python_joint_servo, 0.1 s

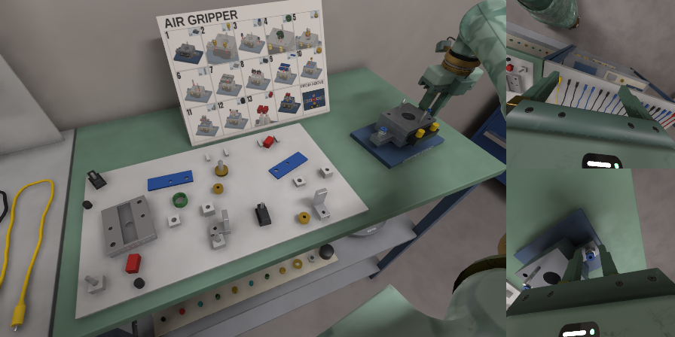R joints 51 68 -12 51 103 -126 -149, 416 -698 924, 2 1 -100, -32 -95 -2, 30. L joints 37 146 -23 131 162 -86 32, 268 411 1123, 0 0 -100, 0 100 0, 110. Torso joints 284. Base. Head -29 49. Camera 157 -38 1317, 58 -32 -75, -48 -88 0
right.servo_j([0.883, 1.182, -0.209, 0.893, 1.793, -2.208, -2.594])
right.gripper.move(0.030)
left.servo_j([0.651, 2.547, -0.405, 2.285, 2.836, -1.495, 0.563])
left.gripper.move(0.110)
torso.move(0.284)
base.move(0.000, 0.000, 0.000)
head.move(-0.498, 0.850)

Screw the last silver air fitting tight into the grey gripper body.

right.servo_j([0.889, 1.180, -0.211, 0.889, 1.791, -2.211, -2.595])
right.gripper.move(0.000)
